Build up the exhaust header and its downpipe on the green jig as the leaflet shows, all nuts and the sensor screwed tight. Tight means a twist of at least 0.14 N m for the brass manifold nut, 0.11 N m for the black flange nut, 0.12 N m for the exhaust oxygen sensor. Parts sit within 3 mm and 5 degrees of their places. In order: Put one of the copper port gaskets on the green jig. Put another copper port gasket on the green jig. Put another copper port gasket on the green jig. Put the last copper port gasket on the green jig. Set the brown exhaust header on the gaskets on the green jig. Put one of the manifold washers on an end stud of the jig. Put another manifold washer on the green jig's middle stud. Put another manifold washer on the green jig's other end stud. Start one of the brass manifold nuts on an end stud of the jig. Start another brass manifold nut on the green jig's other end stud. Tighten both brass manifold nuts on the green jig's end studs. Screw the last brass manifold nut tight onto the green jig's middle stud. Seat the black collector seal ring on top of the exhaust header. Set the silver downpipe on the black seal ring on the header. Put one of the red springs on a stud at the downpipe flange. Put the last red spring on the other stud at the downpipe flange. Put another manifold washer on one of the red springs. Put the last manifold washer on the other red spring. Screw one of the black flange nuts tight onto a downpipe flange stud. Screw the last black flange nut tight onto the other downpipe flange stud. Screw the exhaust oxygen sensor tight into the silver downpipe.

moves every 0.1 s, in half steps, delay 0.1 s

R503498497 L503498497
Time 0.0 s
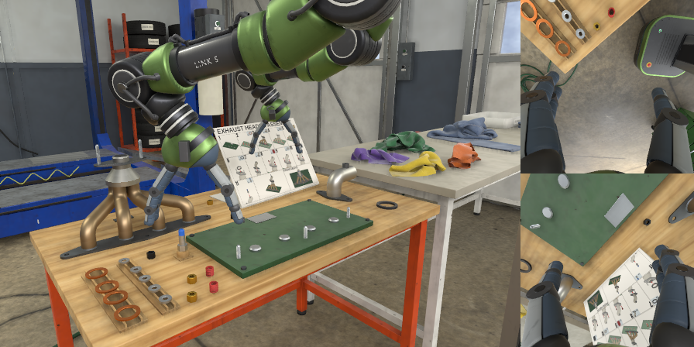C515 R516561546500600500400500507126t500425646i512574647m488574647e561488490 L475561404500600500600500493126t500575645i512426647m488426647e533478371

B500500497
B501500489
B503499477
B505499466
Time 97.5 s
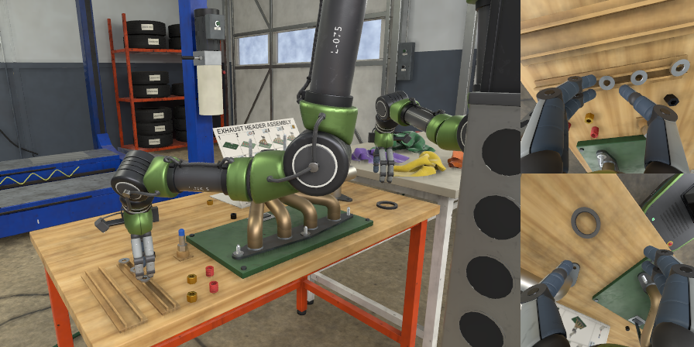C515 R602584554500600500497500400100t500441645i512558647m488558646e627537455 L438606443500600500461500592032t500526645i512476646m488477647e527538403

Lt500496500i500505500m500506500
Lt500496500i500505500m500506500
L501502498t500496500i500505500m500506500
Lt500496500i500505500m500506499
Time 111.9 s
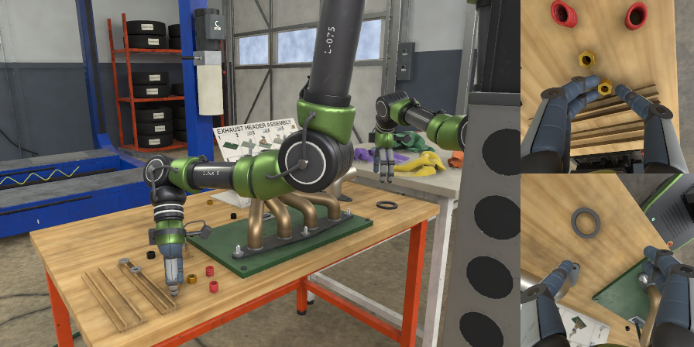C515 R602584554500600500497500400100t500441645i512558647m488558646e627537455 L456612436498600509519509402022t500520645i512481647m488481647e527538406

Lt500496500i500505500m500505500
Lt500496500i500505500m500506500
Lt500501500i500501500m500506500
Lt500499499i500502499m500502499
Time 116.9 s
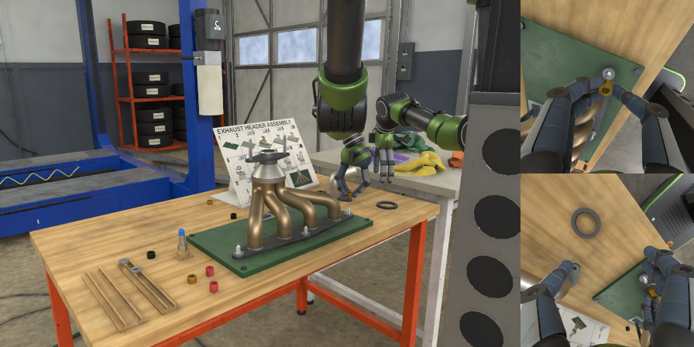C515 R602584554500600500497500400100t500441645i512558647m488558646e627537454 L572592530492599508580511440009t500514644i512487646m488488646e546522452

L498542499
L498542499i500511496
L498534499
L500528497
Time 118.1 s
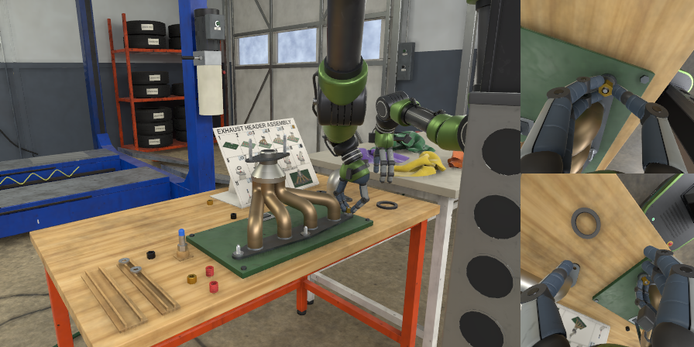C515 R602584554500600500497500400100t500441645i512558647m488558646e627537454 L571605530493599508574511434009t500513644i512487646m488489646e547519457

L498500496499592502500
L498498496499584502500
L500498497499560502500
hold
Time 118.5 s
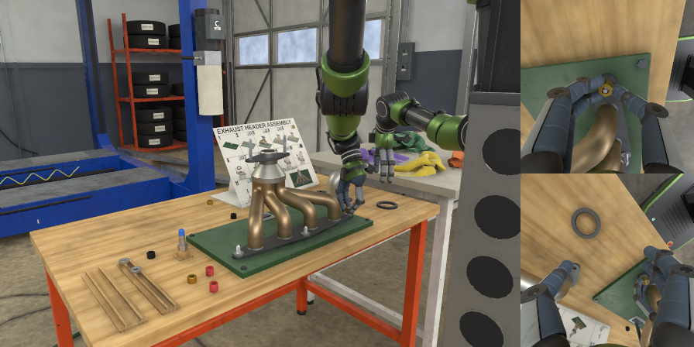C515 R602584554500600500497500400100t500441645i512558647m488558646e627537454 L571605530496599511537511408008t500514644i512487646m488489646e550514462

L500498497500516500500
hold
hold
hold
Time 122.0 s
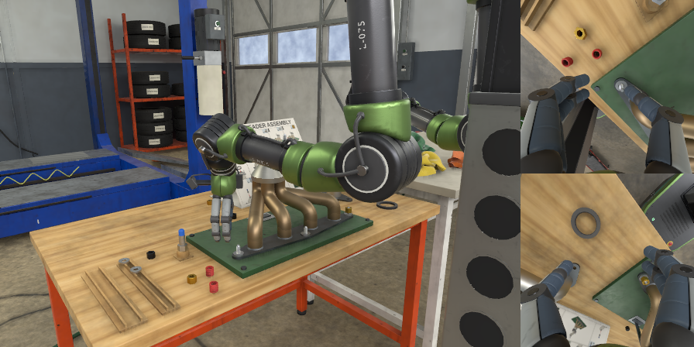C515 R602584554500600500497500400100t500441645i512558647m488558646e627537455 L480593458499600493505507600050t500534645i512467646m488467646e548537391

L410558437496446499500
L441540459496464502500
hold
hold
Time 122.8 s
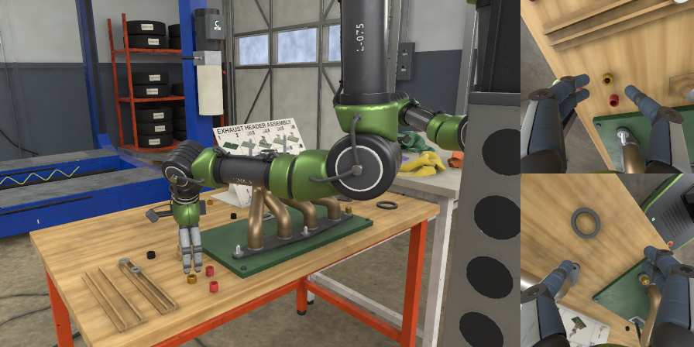C515 R602584554500600500497500400100t500441645i512558647m488558646e627537455 L464604446503600490470510595050t500534645i512467646m488467646e544538396

L503532500501504498500t500495500i500505500
L503544500t500495500m500505500
L503544500t500495500i500505500m500504500
L501534498502502501500t500495500i500505500m500505500
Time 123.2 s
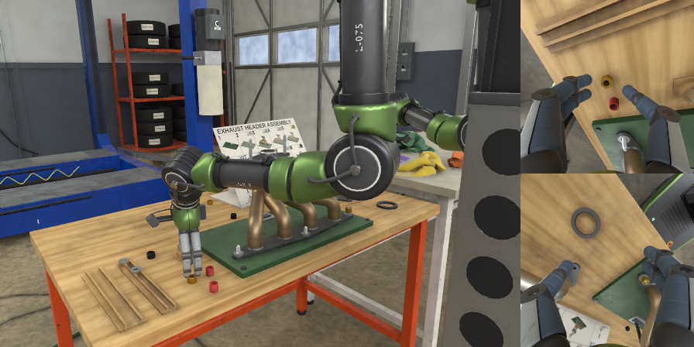C515 R602584554500600500497500400100t500441645i512558647m488558646e627537455 L464608446503599490471510595042t500530646i512471646m488470646e544538397

L501526498t500495500i500505500m500504500
Lt500495500i500505500m500504500
Lt500495500i500505500m500504500
Lt500495500i500505500m500504500
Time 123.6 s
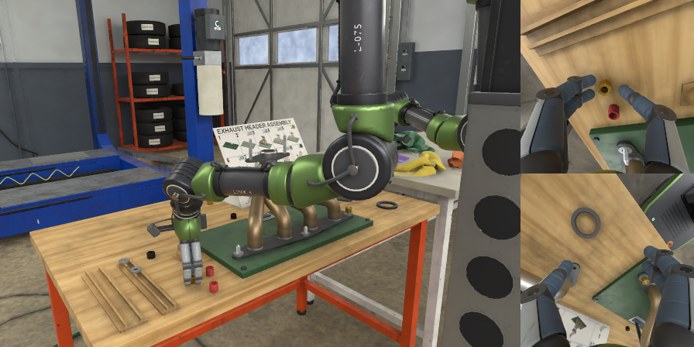C515 R602584554500600500497500400100t500441645i512558647m488558646e627537455 L464612446503600491472509596032t500525645i512476646m488475646e543538397

L502504497t500495500i500505500m500504500
Lt500495500i500505500m500504500
Lt500496500i500505500m500504500
Lt500496500i500505500m500504500
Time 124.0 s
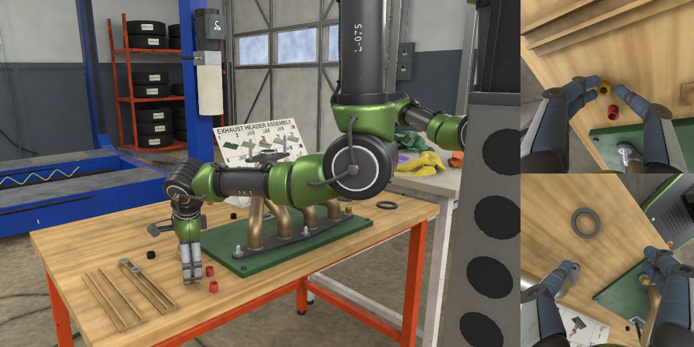C515 R602584554500600500497500400100t500441645i512558647m488558646e627537455 L464612446502600491472509596020t500519645i512482646m488480646e543538397

Lt500496500i500505500m500504500
Lt500496500i500505500m500504500
Lt500501500i500501500m500499500
L502494497t500496499i500503499m500503499
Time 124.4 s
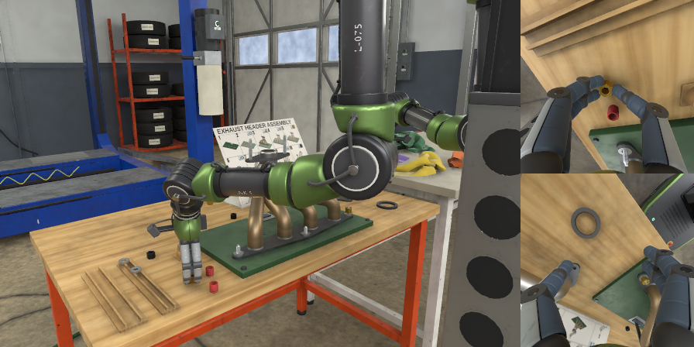C515 R602584554500600500497500400100t500441645i512558647m488558646e627537455 L464613446502600491472509596013t500515645i512487647m488483647e543538397

L502484497t500492496i500506497m500507497
L502470497t500488495i500509496m500510497
L501462498
L501468498m500510497
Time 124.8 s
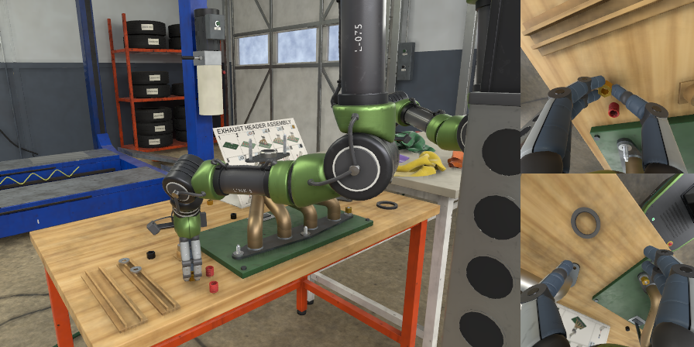C515 R602584554500600500497500400100t500441645i512558647m488558646e627537455 L464611446502600491472509596010t500513644i512488646m488484646e544538397

hold
hold
hold
hold
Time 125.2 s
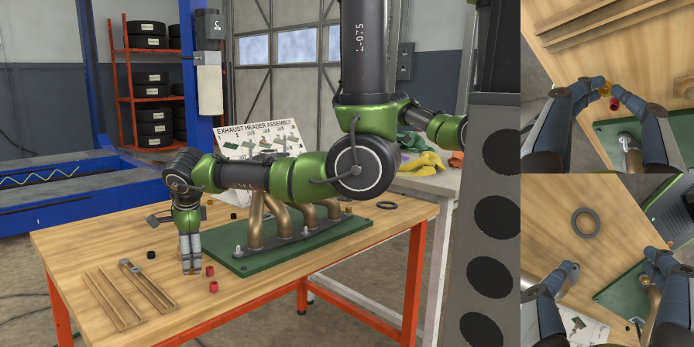C515 R602584554500600500497500400100t500441645i512558647m488558646e627537455 L464607446502600491472509596010t500513644i512489646m488484646e544538397

R501498498 L501496498
R501488498e499490502 L501488498e500490500
R501472498e499474502 L501470498e500472500
R501452498e499456502 L501452498e500456500
R501440498e499446502 L501440498e500446500
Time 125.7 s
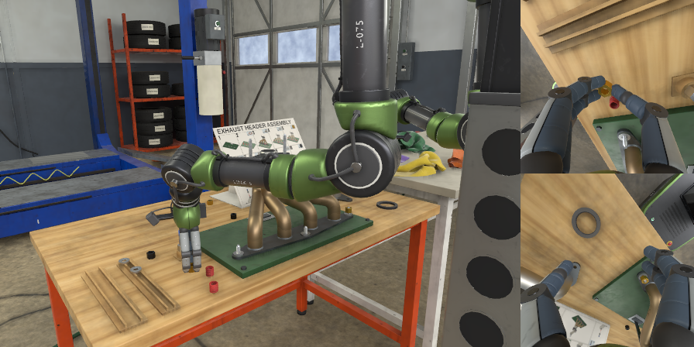C515 R602582554500600500497500400100t500441645i512558647m488558646e627536455 L464605446503600491472509596010t500513644i512489646m488484646e544537397

R501438498e499442502 L501438498e500442500
R501446498e500442500 L501446498e500442500
R501464498e500458500 L501464498e499458502
hold
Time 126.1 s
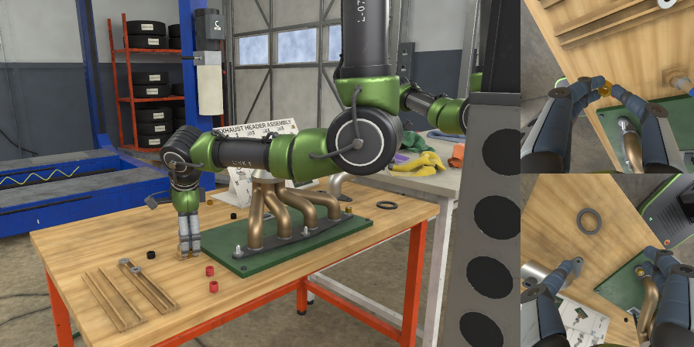C515 R602573554500600500497500400100t500441645i512558647m488558646e627528455 L464596446503600491472509596010t500513644i512489646m488484646e544528397

hold
hold
hold
R487504487497496500500t500508500i500493500m500493500 L511494506500516500500
R470512474497492500500t500513500i500488500m500487500 L522490514500536500500
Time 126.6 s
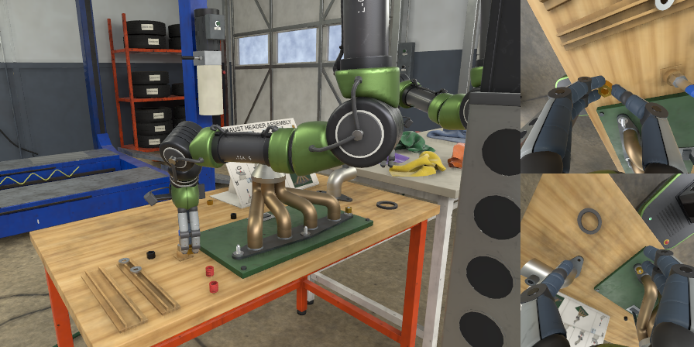C515 R602572554500600500497500400100t500441645i512558647m488558646e627525455 L464595446503600491472509596010t500513644i512489646m488484646e544525397

R443528453494484501500t500513500i500488500m500487500 L539484528500564500500
R420542437493478499500t500513500i500488500m500487500 L552482538501588498500
R404558425490474500500t500513500i500488500m500488500 L563482547501608498500
R396570419490472500500t500511500i500488500m500489500 L567482550501620498500
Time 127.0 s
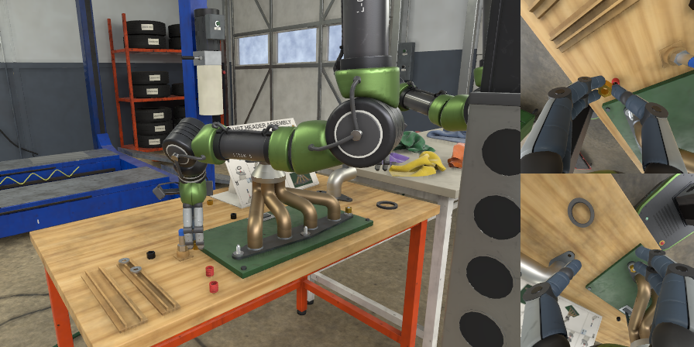C515 R595575549500600498503498400073t500455645i512546647m488544646e630524453 L468593449500600490498510600010t500513644i512489646m488484646e544525396

R398580420490472500500t500505500i500495500m500495500 L572486554501626498500
R404584425492474501500t500503500i500495500m500496500 L572490554502628497500m500510496
R420578437492478501500t500503500i500498500 L572496554501626496500
R440564450494484501500t500510498i500493499m500493499 L569500552501620496500
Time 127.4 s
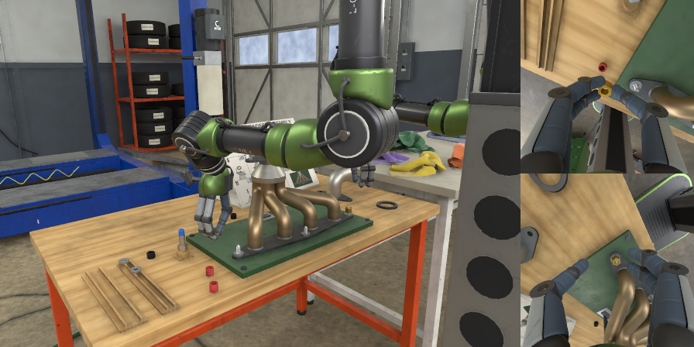C515 R579587537502600493518493402054t500465645i512536647m488535646e633524455 L478591457494600492559510580010t500513644i512489646m488484646e541526397

R463542469t500503500i500497500m500498500 L561504543500604497500
Rt500498500i500499500m500500501 L548506533500582497500
R493508492499498502500t500495501 L531506519500552497500
Ri500501500m500501500 L517502511500528497500
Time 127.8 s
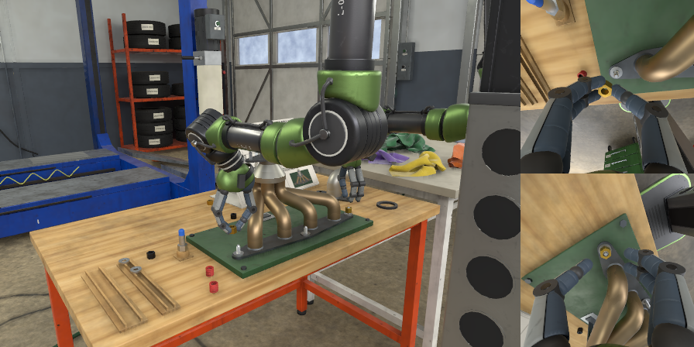C515 R571595531503600491524490403045t500469645i512532646m488532646e634525458 L488591465492600496593509535009t500513644i512489646m488485646e537526400

hold
hold
hold
hold
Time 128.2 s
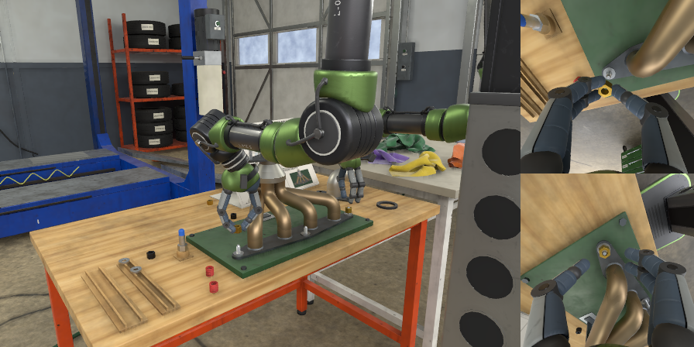C515 R571595530503600490525490404049t500466645i512533646m488533647e634525458 L490592466492600497597508523009t500513644i512489646m488485646e535526401

R500516503t500505500i500495500m500495500 L501512498502500501500t500488495i500509496m500512495
R501534506 L504524498503500502500i500510496
R501544506t500505500i500495500m500495500 L504534498505500504500
R502544504t500505500i500495500m500495500 L504534498
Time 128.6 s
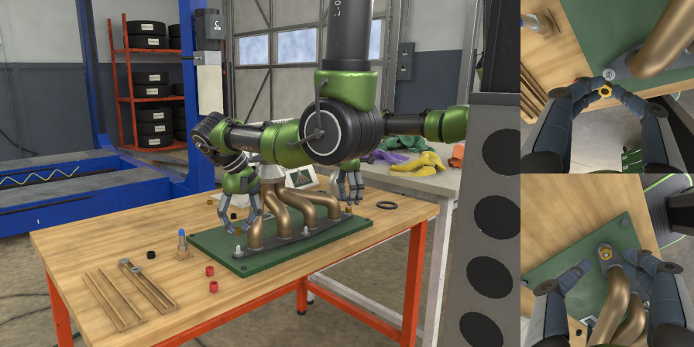C515 R571598531502600490525490404042t500470645i512529647m488529647e633525458 L490594466492600498597508523009t500513644i512489646m488485646e536526401

R502536501502498501500t500505500i500495500m500495500 L503530500
R503526500t500505500i500495500m500495500 L503526500
Rt500505500i500495500m500495500 L501522498502500501500
R501506498t500505500i500495500m500495500 L501522498
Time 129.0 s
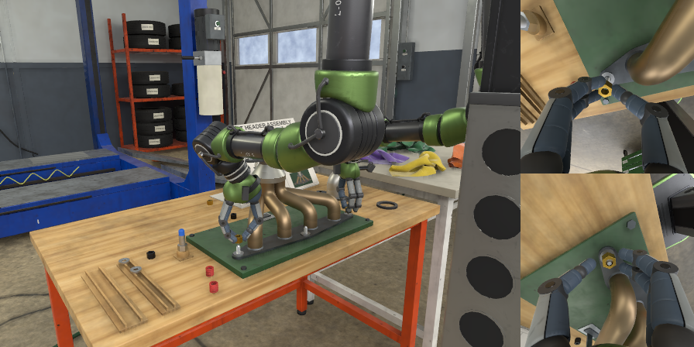C515 R571604531502600491526490404031t500476645i512523646m488524646e632525459 L490599466491600499597509523009t500513644i512489646m488485646e536526401

Rt500505500i500495500m500495500 L501524498
Rt500505500i500495500m500495500 L501526498
Rt500505500i500495500m500495500 L500524500
Rt500505500i500495500m500495500 L501520498
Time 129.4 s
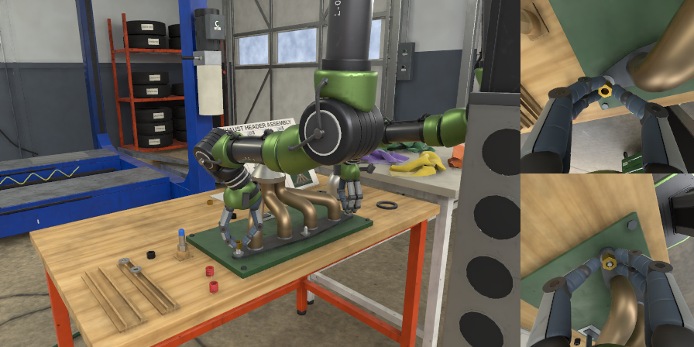C515 R571605531502600491526491404019t500482645i512518647m488518647e632525459 L490603466491600499597509523009t500513644i512489646m488485646e536526401

Rt500505500i500495500m500495500
Rt500505500i500499500m500501500 L501504498500502500500
Rt500502499i500498499m500498499 L501500498
R502500501500506500500t500508496i500493497m500493497 L501500498500506500500
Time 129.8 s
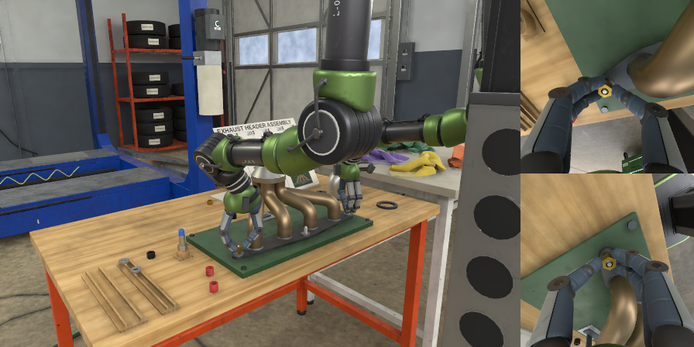C515 R571604531502600491526491404013t500486646i512515647m488516647e632525459 L490605466491600499597509523009t500513644i512489646m488485645e535526401

R503500500500530500500t500513493i500488495m500487495 L501500498500532500500
R503498500500560500500t500515493i500488495m500487495 L501500496500564503500
R504498498497592500500 L502500494501600508500
R504498498496616499500m500489496 L503500492503624515500
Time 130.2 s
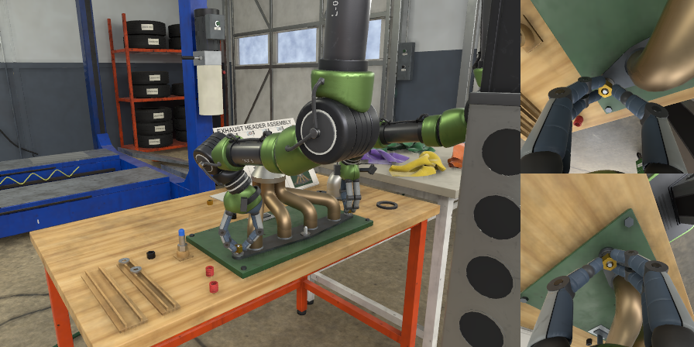C515 R571605532500600490509490401009t500487644i512513646m488514646e631525460 L490605466490599501599510504009t500513644i512489646m488486645e534526402

R506498499493630502500 L502498491505640519500
R507496498493636502500 L500498490506646518500
R505496497495638503500 L497498490504650511500
R504496495496640502500 L495498493501650506500
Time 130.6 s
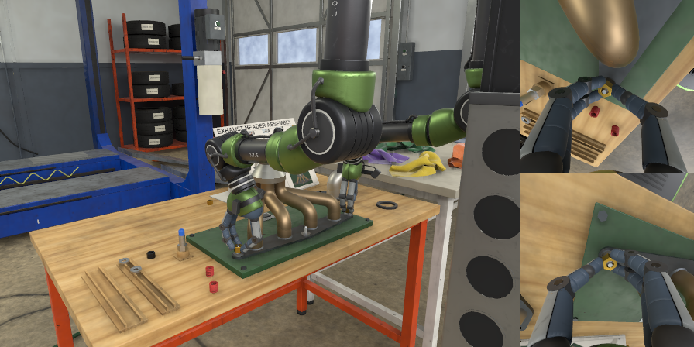C515 R572605531492599489445486417009t500487644i512513646m488513646e628526464 L490605465486598514576520438009t500513644i512489646m488485645e535526402

R502496494497640500500 L494498495494650501500
R502496494498640499500 L492498497490650500500
R501496493498638499500 L493498499492650501500
R499496494499638502500 L494498501493652502500
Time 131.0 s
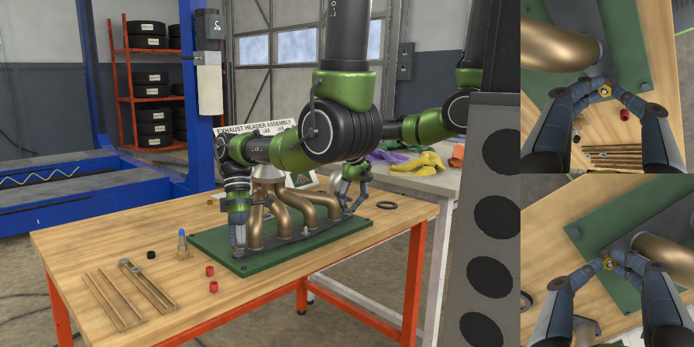C515 R572605531485599497404485477009t500487644i512513646m488513646e623526469 L490605465499598518508518402009t500513644i512489646m488485645e535526402

R499496494501638508500 L493498502496652502500
R498496493503640512500 L495500503496652505500
R498496493504640511500 L496500505496652505500
R494496495502640507500 L498500506498652506500
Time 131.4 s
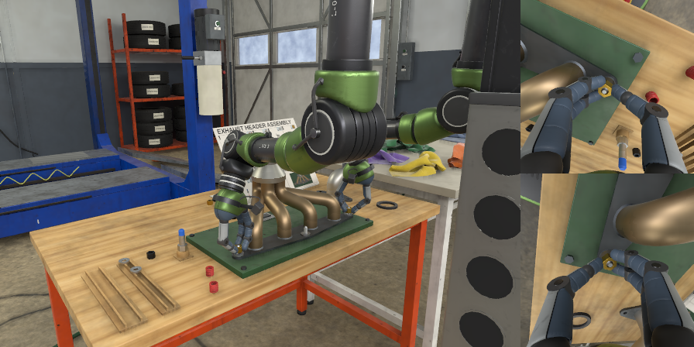C515 R572605530484598510414481547009t500488644i512513646m488513646e621526470 L489605465511599511435516426009t500513644i512489646m488485645e536526400

R492496497497640500500 L501500506498650509500
R493496499490640497500 L503500505500650510500
R493496502482640496500 L503500505503650510500
R493498505480636500500 L505500504502650507500
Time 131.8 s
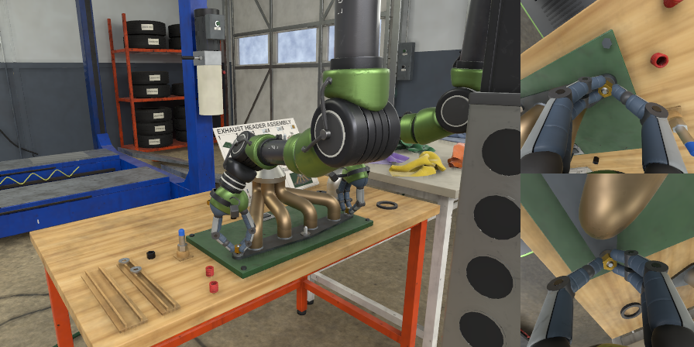C515 R571605530495598517469482593008t500488644i512513646m488513646e621526471 L489605466512599499401512496009t500513644i512489646m488486645e539526395

R495498503485628503500 L505500504505638504500
R496498505490612503500 L505500504503620502500
R498498503496578502500 L503500502504582501500
R499498502499544502500 L504500501504546501500
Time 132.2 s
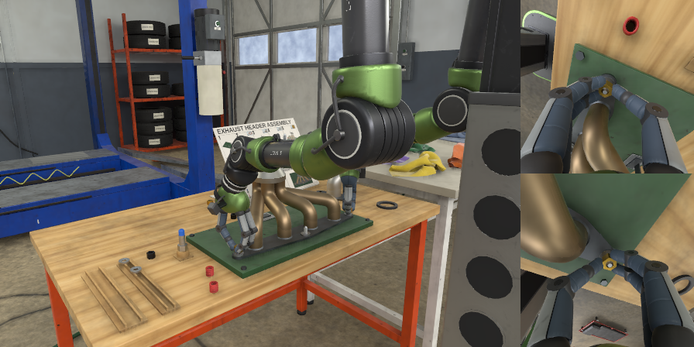C515 R571605530505599509533490594008t500487644i512513646m488513646e620526472 L489605466507599492423511563008t500513644i512490646m488486645e543525390

hold
L503500500
hold
hold
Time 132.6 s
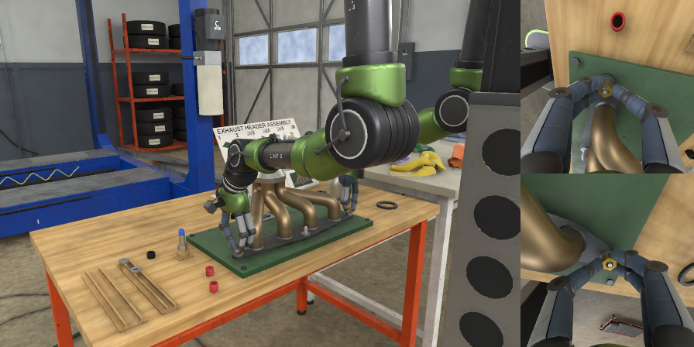C515 R571605530505600508545491589008t500487644i512513646m488513646e621526471 L489605466506600493432510573008t500513644i512490646m488486645e544525389

R502498501502502501500t500510496i500493498m500492497 L503500500500500500500t500490496i500507497m500508497
Rt500503499i500497499m500497499 L503500500500502500500t500497499i500502499m500503499
Rt500499500i500501500m500501500 Lt500501500i500499500m500499500
R500498500t500498500i500502500m500502500 Lt500502500i500498500m500498500
R500498500t500498500i500504500m500504500 L503498500t500503500i500497500m500497500
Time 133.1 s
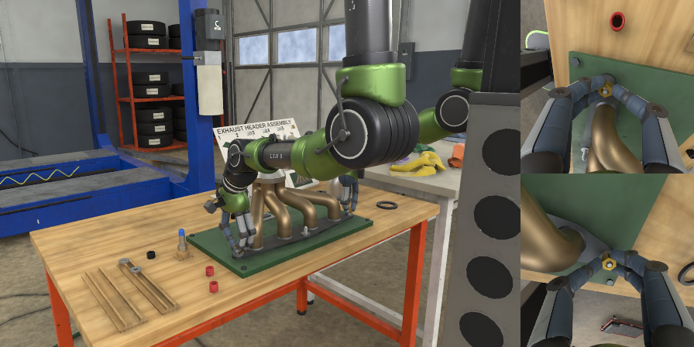C515 R571605530505600508545490589010t500486645i512513646m488514646e621526471 L489605466506600492432510573010t500514644i512489646m488485645e544525389

R500496500500496500500t500497500i500504500m500504500 L503498500500494500500t500503500i500497500m500497500
R501490498500468500500i500504500 L501490498500468500500
R504486498502434501500i500502500m500502500 L501486498500434500500t500501500m500499500
R507486495507398501500t500498500 L500486497500398500500m500501500
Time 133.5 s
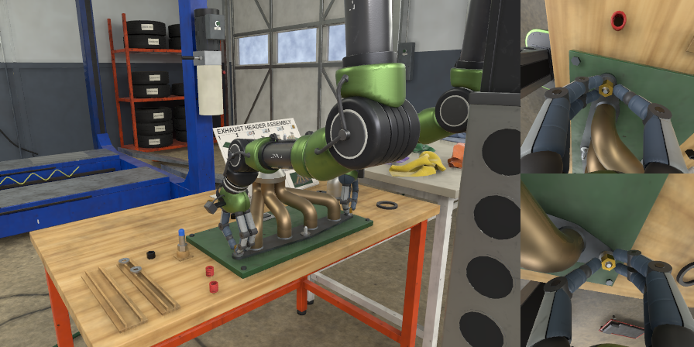C515 R570605530505600509545490589017t500483645i512517646m488517646e621526471 L489605466506600492432510572017t500517644i512485646m488482645e544525389

R507490495514374498500t500498500i500501500m500501500 L497490498500374500500m500502500
R508494493519360502500m500501500 L495494496500358497500
R508496493518354504500t500499500 L495496496499352494500
R508498496510350503500 L498496496501350493500
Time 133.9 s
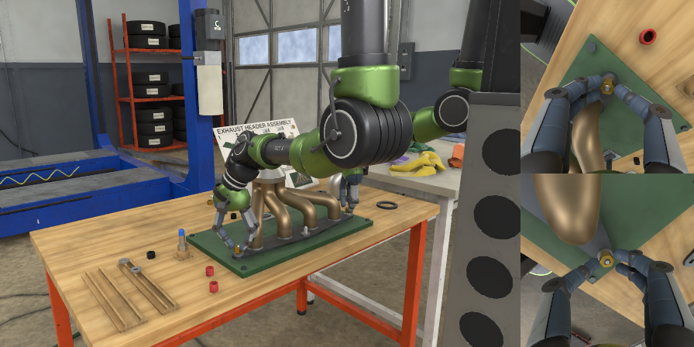C515 R571603530499599515495485599021t500481645i512518646m488519646e621526471 L489603466510599496405511529018t500519645i512485646m488483645e542525391

R507498498503350500500t500499500i500501500 L500496497502348494500i500497500m500499500
R505498504498350493500 L501498496501348496500t500501500i500496500m500498500
R503500502494350488500 L502498497501348496500m500497501
R502500504497350488500 L504500495500350497500
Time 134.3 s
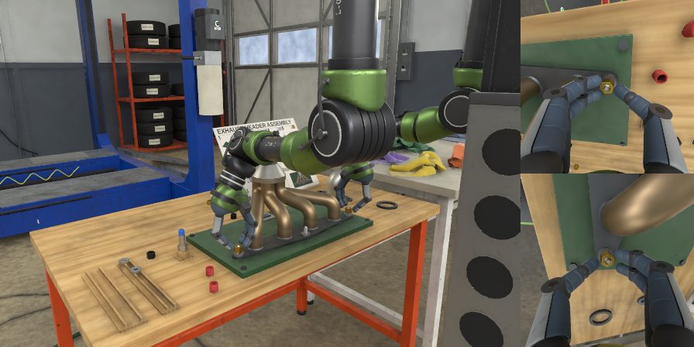C515 R572603530484598512420480557023t500479645i512519646m488519646e622526470 L489603466512599509418515444018t500518644i512483646m488484645e538526397

R502498504499348492500 L507498495501350498500t500501501
R503498502501348496500 L505498497504350498500
R503498502502348497500 L508498496507350498500i500496501
R502500501502350497500i500501501 L508498496508350499500i500498501
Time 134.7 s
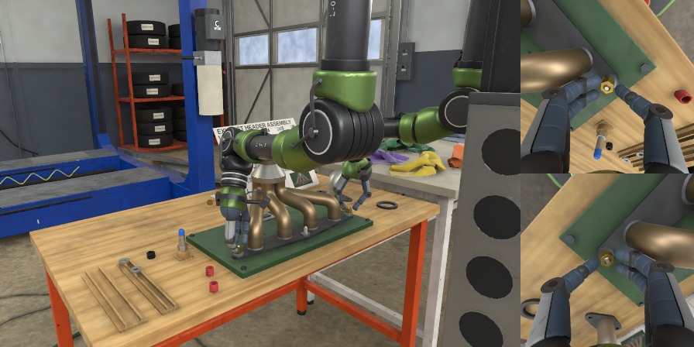C515 R572603531484599499402484492023t500479645i512519646m488519646e622526469 L489603465504599516474517405020t500520645i512483645m488481646e535526401

R499500502504350495500 L508498499507350501500t500501500m500499501
R497498500507350495500 L507498501500348497500
R497500500511350496500 L506500502493348492500m500499500
R496502499511350499500 L502504504490350484500
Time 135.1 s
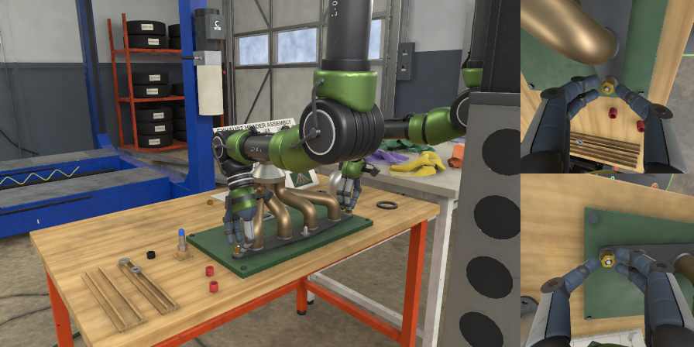C515 R572603531493599488445486417023t500479645i512520647m488519646e627526465 L490603466487598517558521421023t500521645i512480647m488481647e536526401

R496506499507352501500 L500508503490352480500
R496510499503362502500 L500510503496362482500
R497510500503380502500 L502510501500378487500
R499508502505418504500 L503508500501416493500
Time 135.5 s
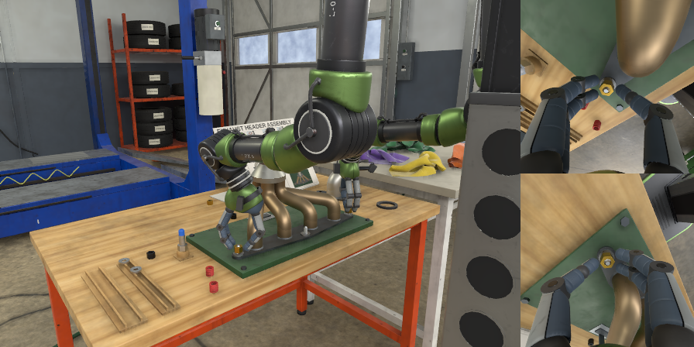C515 R571604531503599489521489403023t500479645i512520647m488519646e631525460 L490604466488599502598512486024t500521645i512480647m488480646e534526403

R500502503505454504500
R502500501
L501500498500494500500
hold
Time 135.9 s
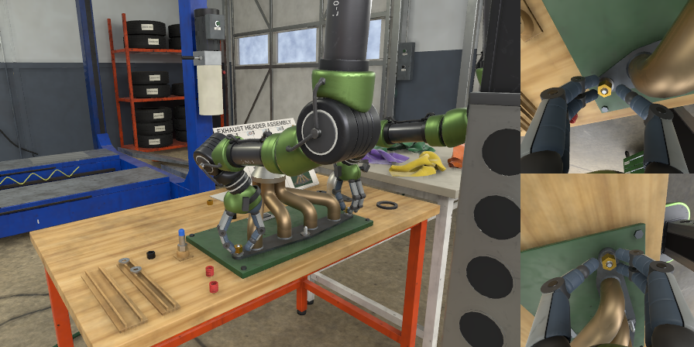C515 R571605531505600492554491416023t500479645i512520647m488519646e632525458 L490605466491600498597509522024t500521645i512480647m488480646e535526402

hold
hold
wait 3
R501500496498500499500
hold
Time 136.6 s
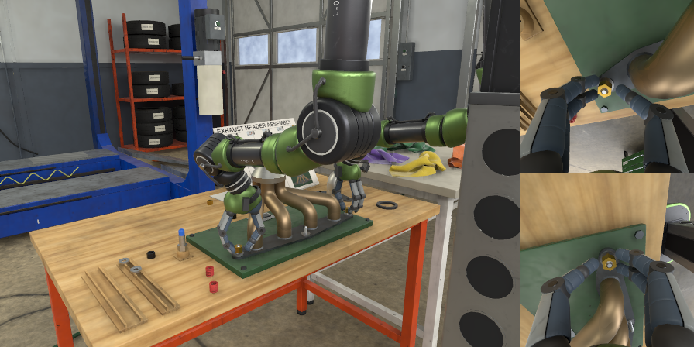C515 R571605531505600492554491416023t500479645i512520647m488519646e632525458 L490605466491600498597509523024t500521645i512480647m488480646e535526402

hold
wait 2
R502498501502496501500t500504500i500495500m500496500 Lt500495500i500505500m500504500
R500498503502494501500 L501498498
R500498503502492501500t500504500i500495500m500496500 L500498497500498500500t500495500i500505500m500504500
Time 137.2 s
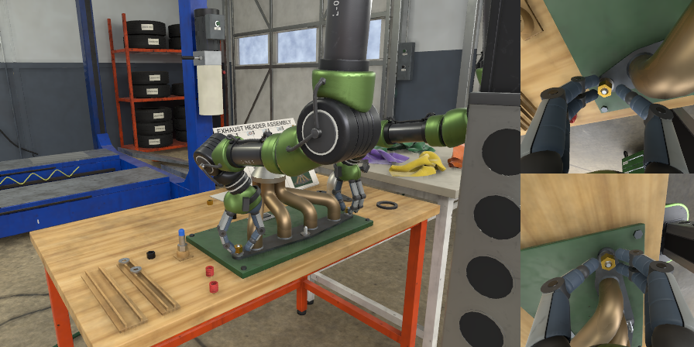C515 R571605531505600492554490417022t500480645i512519647m488519646e632525458 L490605466491600498597509523022t500520645i512481647m488481646e535526402

R500500500t500504500i500495500m500496500 Lt500495500i500505500m500501500
Rt500504500i500495500m500501500 L501498498t500495500i500505500m500499500
Rt500504501i500499500m500501500 Lt500499500i500501500m500501500
Rt500499500i500498499m500498499 Lt500494497i500505497m500505498
